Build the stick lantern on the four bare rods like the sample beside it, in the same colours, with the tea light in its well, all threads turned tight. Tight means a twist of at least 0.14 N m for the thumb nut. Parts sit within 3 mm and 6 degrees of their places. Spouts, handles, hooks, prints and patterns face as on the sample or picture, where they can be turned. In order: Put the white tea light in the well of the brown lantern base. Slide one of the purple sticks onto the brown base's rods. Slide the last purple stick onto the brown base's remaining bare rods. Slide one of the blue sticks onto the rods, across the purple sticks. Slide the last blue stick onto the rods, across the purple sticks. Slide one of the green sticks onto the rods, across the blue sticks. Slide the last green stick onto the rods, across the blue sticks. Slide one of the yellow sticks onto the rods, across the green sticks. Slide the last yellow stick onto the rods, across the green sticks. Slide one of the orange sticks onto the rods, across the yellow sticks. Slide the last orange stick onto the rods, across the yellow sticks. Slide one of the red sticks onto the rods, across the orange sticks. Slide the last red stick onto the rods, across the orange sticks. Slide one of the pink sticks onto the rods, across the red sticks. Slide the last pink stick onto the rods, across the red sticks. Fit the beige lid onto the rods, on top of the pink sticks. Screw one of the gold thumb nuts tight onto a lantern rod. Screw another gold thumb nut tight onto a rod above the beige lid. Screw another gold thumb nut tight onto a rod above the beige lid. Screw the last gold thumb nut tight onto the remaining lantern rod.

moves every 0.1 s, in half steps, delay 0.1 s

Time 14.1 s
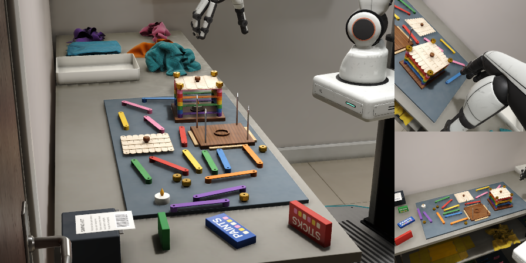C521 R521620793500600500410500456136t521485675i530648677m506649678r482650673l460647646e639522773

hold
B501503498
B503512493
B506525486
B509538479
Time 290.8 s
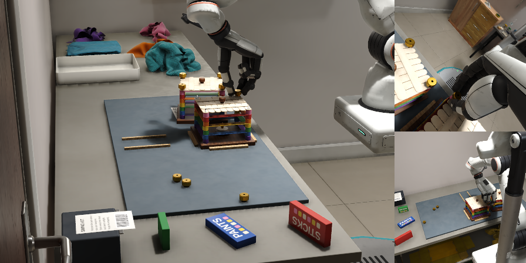C521 R529645713500600501585500553017t521548677i534587678m509587678r486557594l470555585e596536706

R502500501499510502500t501508498i499495499m499495499l500500499
R502498501500514500500t502520493i498488497m499488496r500500496l501500496
R502498501498536499500t504532487i497483494m499483493
R502498501498564499500t504532486r500500496l501501496
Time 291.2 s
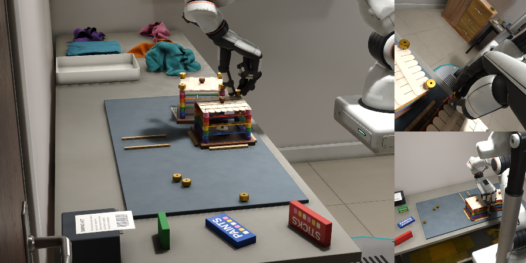C521 R529645712499600501590500544013t521551676i533586678m509585678r486557591l470555582e595537707

R500498503500556500500t504534485i497482493m499484492r500500496l501501496
Rt503534485i497481493m499484492r500500496
R503496502499504502500t502533485r499501496l501501497
Rt501532486m500485493r499501496l500501497
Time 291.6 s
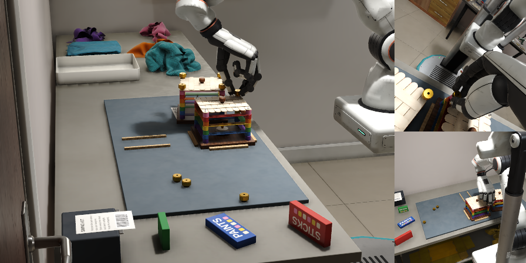C521 R529645713500600501599500515010t524553676i533586678m508583677r487557586l470556578e591539710

R502498501t499525490i498485495m500489495r499501496l500501497
Rt499522492i498487496m500491496r500501496l500501497
Rr500501497l500501497
R503496500500502500500t498522491r500502498
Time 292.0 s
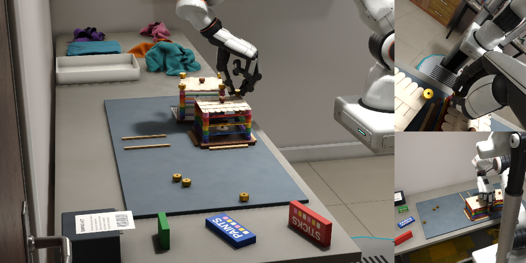C521 R529645713500600501599500515011t523552676i534586678m508583677r486558582l470558574e591539710

R502498501500534500500
R502498501500576500500r499502499l500501499
R502498504499570502500t499526490i498486495m500489495r499502499
R503496502497534500500t500530488i497484494m500487494
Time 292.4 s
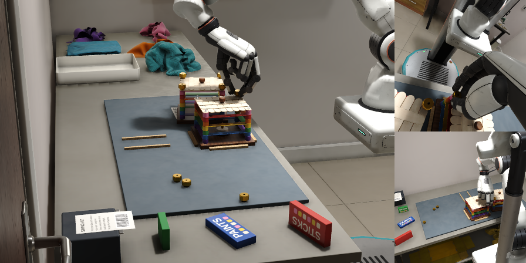C521 R529645713500600502598500481011t522552676i534586678m508583677r486560580l469559572e590540713

R503496500t501533485i497482493m500485493
Rt501534485m499485493
hold
Rt500522492i497489496m499490496
R502498501502496501500t500505498i499498499m501498499
